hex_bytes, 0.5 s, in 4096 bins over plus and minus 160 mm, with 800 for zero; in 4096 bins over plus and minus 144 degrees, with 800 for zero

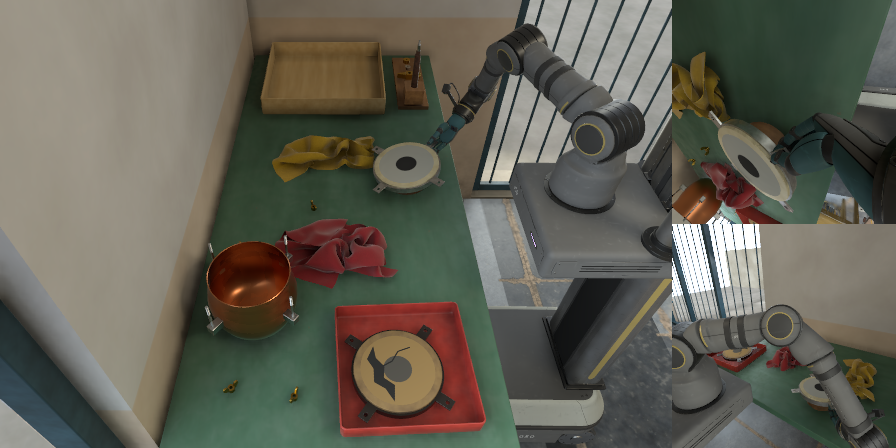R 261 872 1134, -72 -2 -69, -4 100 2, 0, tips 15 37 103, 17 47 104, 3 46 104. Base. Camera 945, 0 73 69, 100 0 0

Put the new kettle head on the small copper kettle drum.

81863182B8657FC7E2FFF7FE7FF7EE800800800800800800800800800
